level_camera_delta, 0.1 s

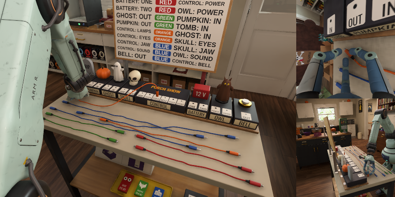R -361 463 721, -39 67 63, 33 74 -58, 22, tips 0 -19 147, 17 9 147, -16 9 146. Base. Camera 491, 0 56 83, 100 0 0

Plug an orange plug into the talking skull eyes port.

R499505502500500500501t500500500i500500500m500500500 B500500500
